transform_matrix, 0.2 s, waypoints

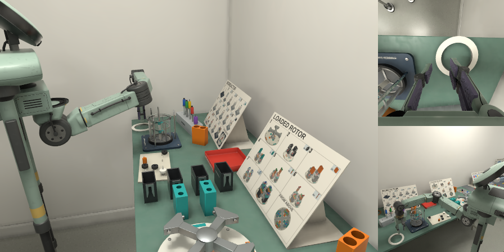R 703 338 84, 0 0 -100, 31 95 0, 40. Base. Camera 168 -1134 624, 47 81 -36, 86 -51 -3
matrix: -0.950 0.313 0.001 0.703 0.313 0.950 -0.004 0.338 -0.002 -0.003 -1.000 0.084; gripper: 0.040
base: 0.000 0.000 0.000

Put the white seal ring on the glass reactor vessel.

matrix: -0.947 0.321 0.004 0.700 0.321 0.947 -0.001 0.333 -0.004 0.001 -1.000 0.033
